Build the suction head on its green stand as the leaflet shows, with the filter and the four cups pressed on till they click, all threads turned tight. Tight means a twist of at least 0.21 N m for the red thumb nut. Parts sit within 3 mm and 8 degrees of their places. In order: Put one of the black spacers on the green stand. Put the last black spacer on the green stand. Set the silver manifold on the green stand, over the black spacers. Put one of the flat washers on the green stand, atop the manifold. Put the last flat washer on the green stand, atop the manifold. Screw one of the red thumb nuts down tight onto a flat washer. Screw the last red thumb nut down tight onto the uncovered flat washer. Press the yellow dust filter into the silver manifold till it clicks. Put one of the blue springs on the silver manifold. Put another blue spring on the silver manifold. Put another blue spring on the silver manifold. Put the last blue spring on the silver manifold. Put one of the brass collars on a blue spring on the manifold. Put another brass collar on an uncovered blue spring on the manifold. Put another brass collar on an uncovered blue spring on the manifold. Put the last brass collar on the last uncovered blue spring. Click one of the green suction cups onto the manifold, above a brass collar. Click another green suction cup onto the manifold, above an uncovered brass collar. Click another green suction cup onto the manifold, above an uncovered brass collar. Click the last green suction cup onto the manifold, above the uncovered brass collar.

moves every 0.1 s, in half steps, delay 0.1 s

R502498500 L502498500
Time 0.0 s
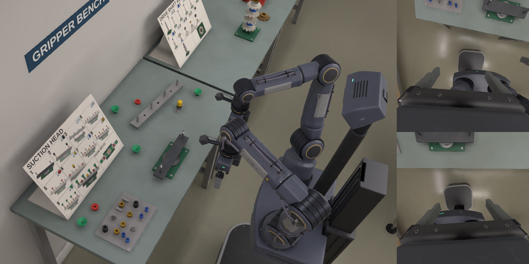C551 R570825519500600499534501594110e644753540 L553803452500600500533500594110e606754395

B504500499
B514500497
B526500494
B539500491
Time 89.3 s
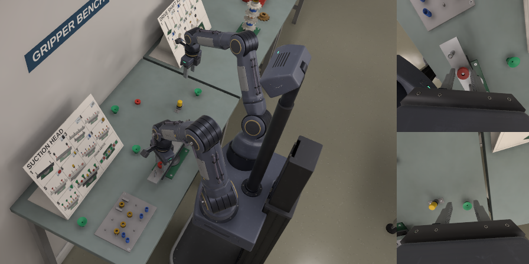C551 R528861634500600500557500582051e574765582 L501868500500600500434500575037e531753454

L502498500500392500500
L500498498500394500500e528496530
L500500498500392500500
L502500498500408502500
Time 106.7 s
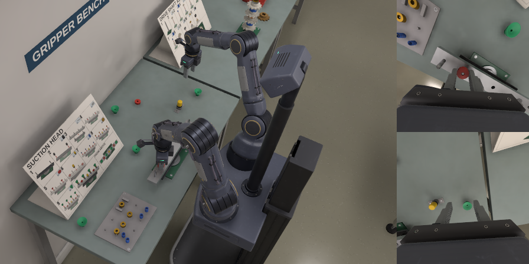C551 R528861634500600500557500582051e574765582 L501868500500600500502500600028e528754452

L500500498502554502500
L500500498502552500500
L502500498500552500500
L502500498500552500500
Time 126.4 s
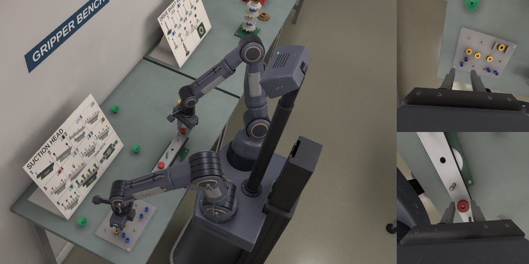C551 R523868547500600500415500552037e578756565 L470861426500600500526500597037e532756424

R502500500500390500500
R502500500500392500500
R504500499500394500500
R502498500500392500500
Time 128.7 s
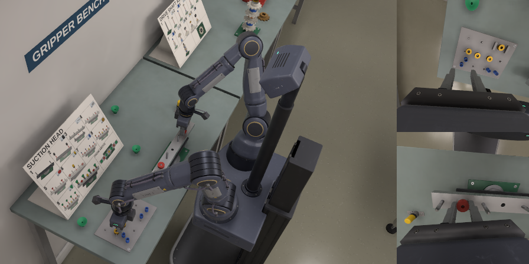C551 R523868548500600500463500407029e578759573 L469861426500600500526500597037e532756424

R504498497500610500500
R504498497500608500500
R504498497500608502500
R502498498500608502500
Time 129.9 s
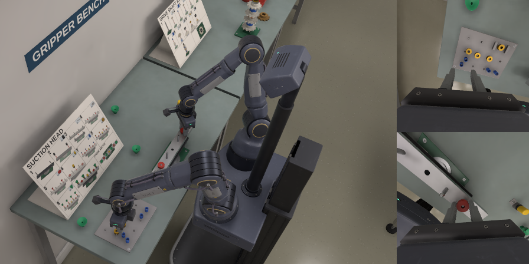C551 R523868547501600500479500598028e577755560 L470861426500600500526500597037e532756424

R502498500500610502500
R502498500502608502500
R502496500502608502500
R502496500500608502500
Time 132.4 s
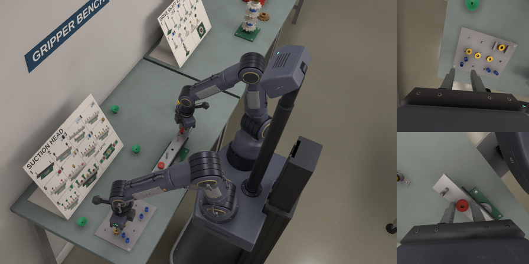C551 R523868547500600500543500410036e575753534 L470861426500600500526500597037e532756424

R502498502500394500500
R502498502500394498500
R502500500500392498500
R502500500498392500500
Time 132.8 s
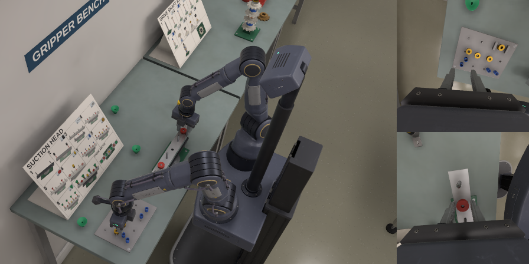C551 R523868547500600501593500463036e576752542 L470861426500600500526500597037e532756424

R504498501498392500500
R502498502500392500500
R502500500500394498500
R502498500500394498500
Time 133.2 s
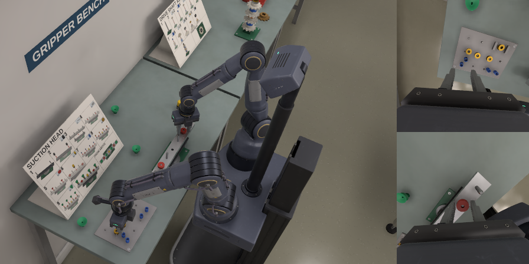C551 R523868547500600500586500552036e577753552 L470861426500600500526500597037e532756424

R502498502500394500500
R502500500500392500500
R502500500500392500500
R502498500500392500500
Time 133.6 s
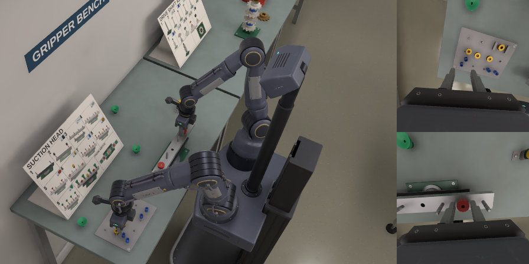C551 R523868547500600500531500595036e577754557 L470861426500600500526500597037e532756424

R504498501500392498500
R502500502500394498500
R502500500500394500500
R502500500500394500500
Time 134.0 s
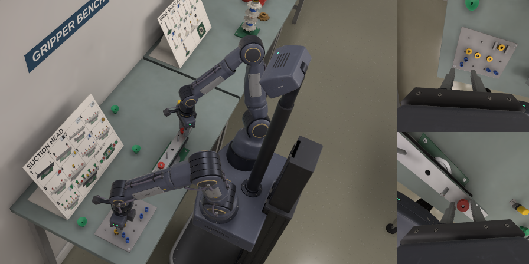C551 R523868547500600500450500587036e577755562 L470861426500600500526500597037e532756424

R502498500500392500500
R502498500500394500500
R502498502500394500500
R502500502500392500500
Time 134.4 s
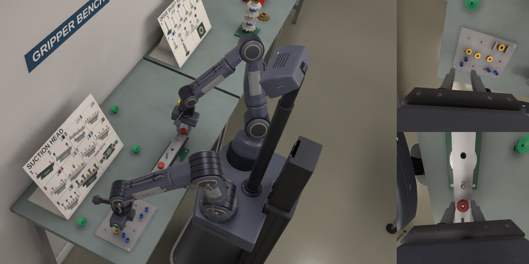C551 R523868547500600500401500513036e578757568 L470861426500600500526500597037e532756424

R502500500500394498500e498506513
R502500500500394498500
R502498500500394500500
R502498500500394500500
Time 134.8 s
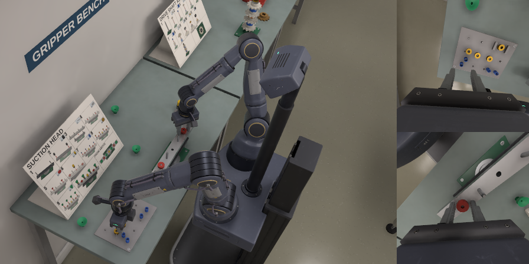C551 R523868547501600500417501444036e577758570 L470861426500600500526500597037e533756424

R504500499500392500500
R502500502500404500500
R502500502500442500500
hold
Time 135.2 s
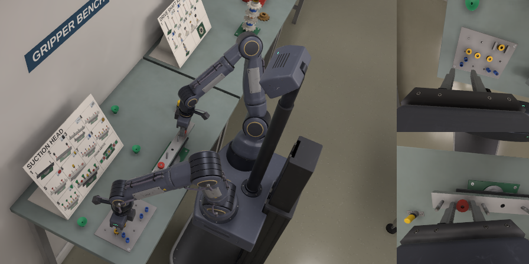C551 R523868548500600501486501401036e577760575 L470861426500600500526500597037e533756424

hold
R502498500500502500483
hold
hold
hold
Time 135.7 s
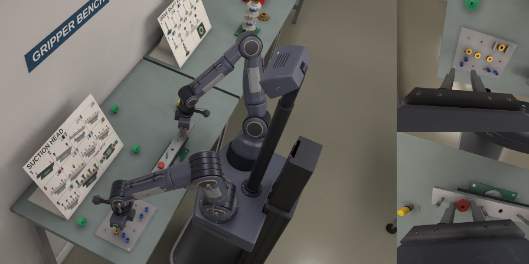C551 R523868547500600501489501401036e577760575 L470861426500600500526500597037e533756424

hold
hold
hold
R502500500500528500500
R502500500500572500500
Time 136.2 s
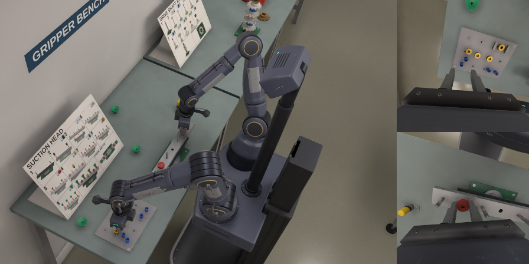C551 R523868548500600501489501401029e577760575 L470861426500600500526500597037e533756424

R502500500500600502500
R502500500500606502500
R502498500500608502500
R502498500500608502500
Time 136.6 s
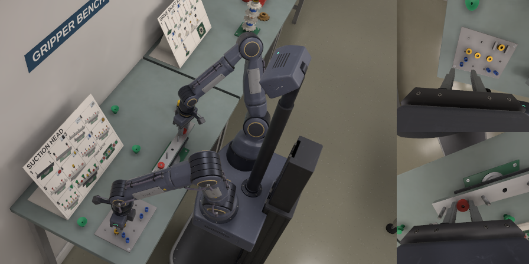C551 R523868548500600501423501436029e577758571 L470861426500600500526500597037e533756424

R502498500500608502500
R502498500500608502500
R502498500500610502500
R502498500500608502500
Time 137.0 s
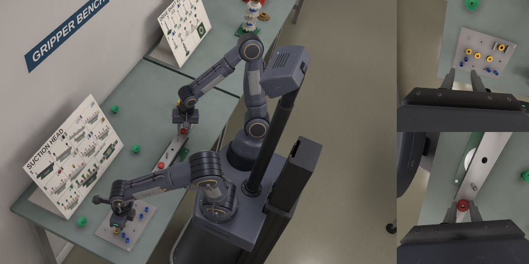C551 R523868548501600501401501513029e577757566 L470861426500600500526500597037e533756424

R502498500500608502500
R502498500500608502500
R502498500500610502500e501490471
R502498500502608502500
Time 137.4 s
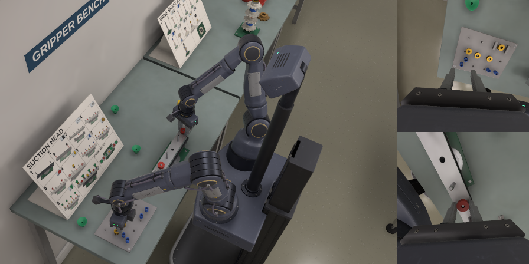C551 R523868548501600500434501575029e577756563 L470861426500600500526500597037e533756424

R502498500502608502500
R502498500500606502500
R502498500500606502500
R502498500502608502500
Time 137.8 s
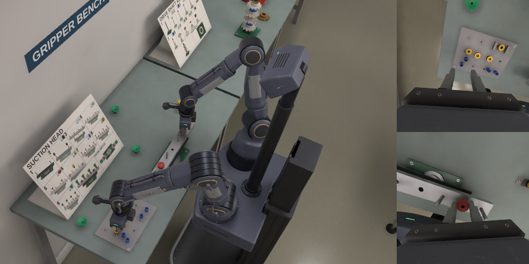C551 R523868547500600500510500599029e577754558 L470861426500600500526500597037e532756424

R502498500502608502500
R502498500500608500500
R502498500500610500500
R502498500500608502500
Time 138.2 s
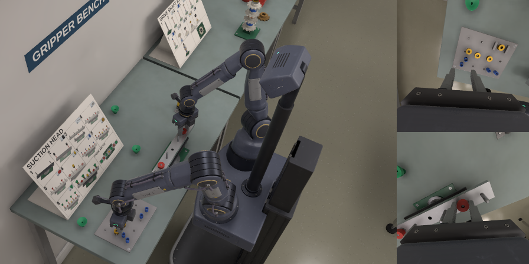C551 R523868547500600500586500552029e577753550 L470861426500600500526500597037e532756424

R502498500500608502500
R502498500500608502500
R502498500500608502500
R502496500500610502500
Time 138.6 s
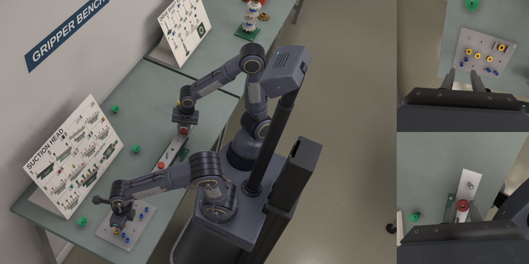C551 R523868547500600500596500472029e576752543 L470861426500600500526500597037e532756424

R502496500500606502500
R502496500502608502500
R502496500502578502500
R502496500500534502500
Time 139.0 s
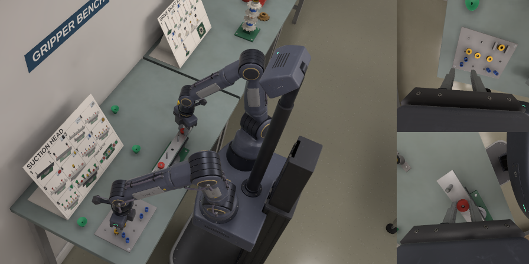C551 R523868547500600500554500416029e575753536 L470861426500600500526500597037e533756424

hold
R504496499500500500500
hold
R504496499500500500510
R504496499500498500508
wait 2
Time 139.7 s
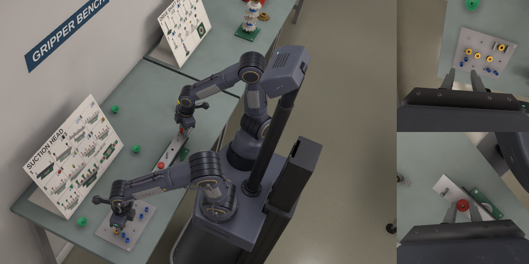C551 R523868547500600500540500408029e575753534 L469861426500600500526500597037e533756424

hold
R502498502
hold
R502500502500472500500
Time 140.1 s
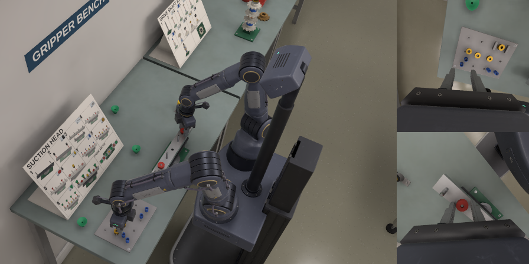C551 R523868547500600500540500408037e576753534 L470861426500600500526500597037e532756424

R502500502500428500500
R502500502500400500500
R502500502500392500500
R504498499500394500500
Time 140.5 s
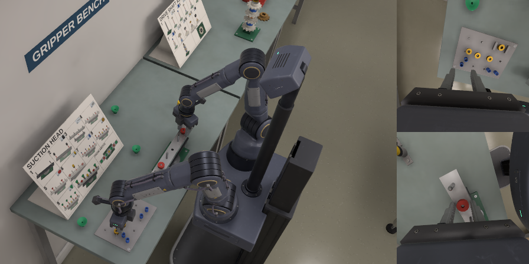C551 R523868547500600500577500436037e576752540 L470861426500600500526500597037e532756424

R504498499500392498500
R502500500500390498500
R500500502500392500500
R502498502500394500500
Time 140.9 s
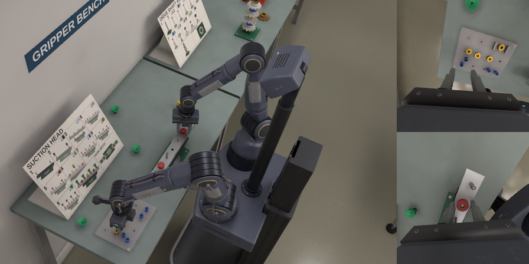C551 R523868547500600500599500513037e577753548 L470861426500600500526500597037e532756424

R504498499500396500500
R502498500500394500500
R502500500500394498500
R502500500500392498500
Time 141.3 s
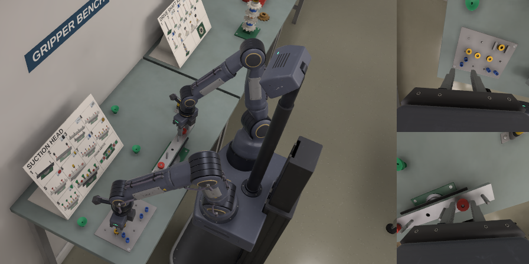C551 R523868547500600500558500581037e578753555 L470861426500600500526500597037e532756424

R502500502500392500500
R502498502500394500500
R502498500500394498500
R502498500500392498500
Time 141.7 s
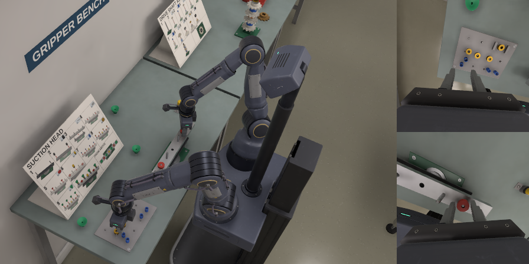C551 R523868547500600500470500595037e578755562 L470861426500600500526500597037e532756424

R502500502500392500500
R502500502500392500500
R502500500500394500500
R502498500500394500500
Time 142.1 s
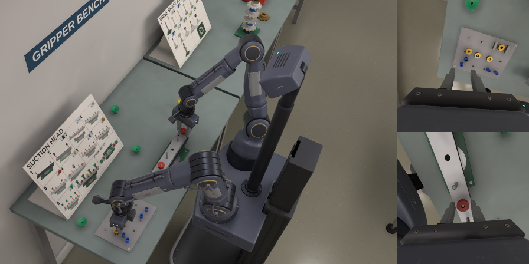C551 R523868547500600501410500543037e578757566 L470861426500600500526500597037e532756424

R504498499500390500500
R502500500500392498500e498506513
R502500500500392498500
R502498500500394500500
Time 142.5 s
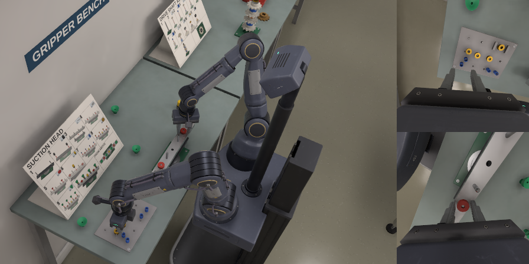C551 R523868547500600500404500472037e577758569 L470861426500600500526500597037e533756424

R502498502500392500500
R502500502500392500500
R502500500500394500500
R502500500500422500500
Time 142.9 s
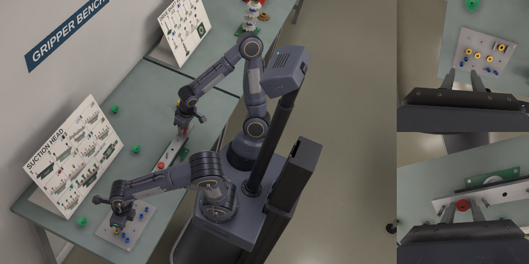C551 R523868547500600501465501407037e577760574 L470861426500600500526500597037e533756424

R502498500500466500500
hold
hold
R502500500500500500482
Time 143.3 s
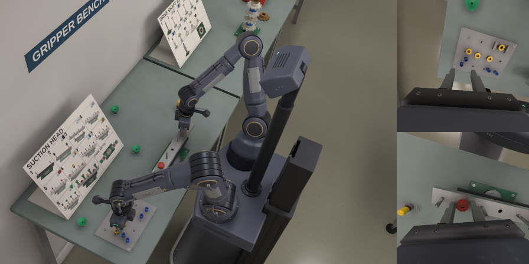C551 R523868547500600501489501401037e577761575 L470861426500600500526500597037e533756424

hold
hold
hold
R502498500498502500500
R502498500498530500500
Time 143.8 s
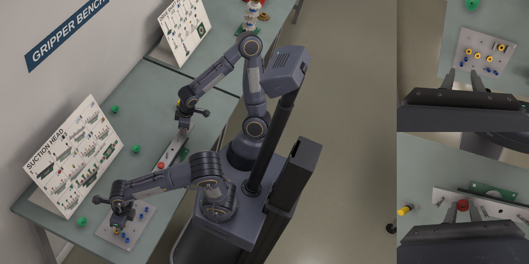C551 R523868548500600501489501401027e577761575 L470861426500600500526500597037e533756424

R502498500498572500500
R502498500500598502500
R502498500500606502500
R502498500500610502500
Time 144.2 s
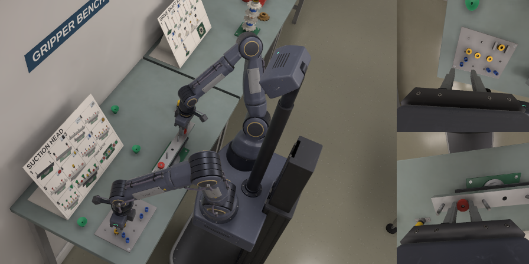C551 R523868548500600501446501416027e577760573 L470861426500600500526500597037e533756424

R502498500500608502500
R502498500500606502500
R502498500500610502500
R502498500500610502500
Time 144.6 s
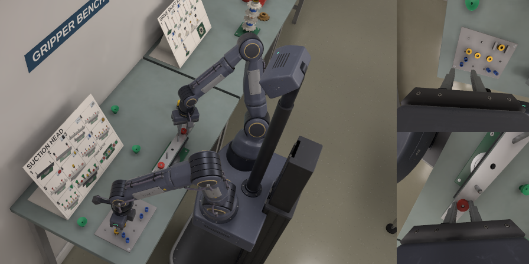C551 R523868548501600500402501482027e577758569 L470861426500600500526500597037e533756424

R502498500500608502500
R502498500500606502500
R502498500502606502500
R502498500502606502500
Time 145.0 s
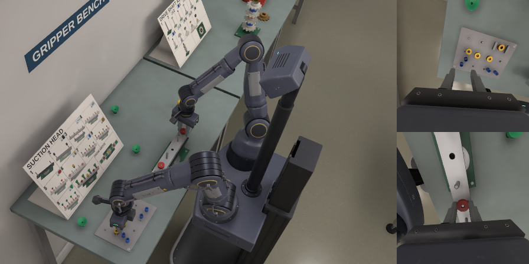C551 R523868548501600500427501568027e577756564 L470861426500600500526500597037e533756424

R502498500502608502500e501490471
R502498500502610502500
R502498500502606502500
R502498500502606502500
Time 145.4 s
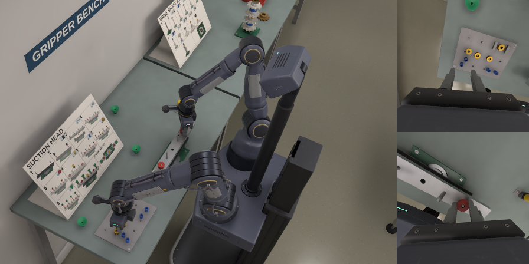C551 R523868547501600500491500600027e577755559 L470861426500600500526500597037e533756424

R502498500502606502500
R502498500502610502500
R502498500502610502500
R502498500502608502500
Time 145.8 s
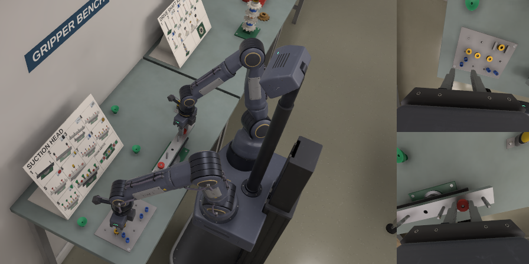C551 R523868547500600500566500575027e577754554 L470861426500600500526500597037e533756424

R502496500502608502500
R502496500500610502500
R502496500500608502500
R502496500500608502500
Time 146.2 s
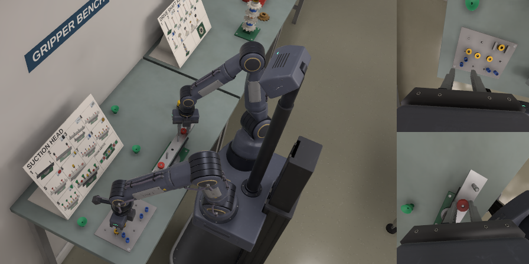C551 R523868547500600500600500493027e577753546 L469861426500600500526500597037e533756424

R502496500500610502500
R502496500500608502500e496498452
R502496500502606502500
R502496500502580502500
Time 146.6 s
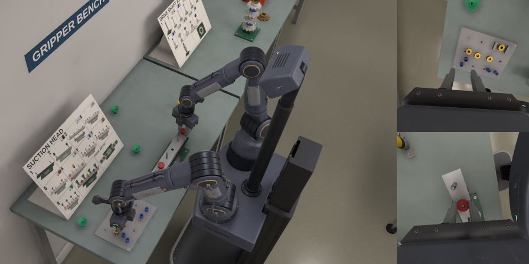C551 R523868547500600500562500421027e575753536 L469861426500600500526500597037e533756424

R502496500500534502500
hold
hold
R502496500500500502510
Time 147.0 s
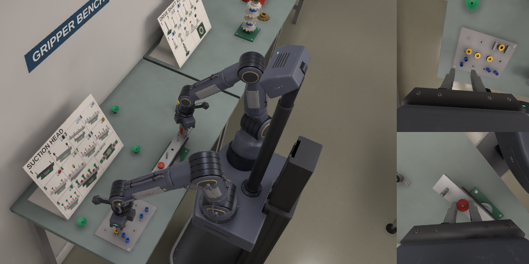C551 R523868547500600500540500408027e575753534 L470861426500600500526500597037e532756424

hold
hold
hold
R504500501500488500500
R504500501500450500500
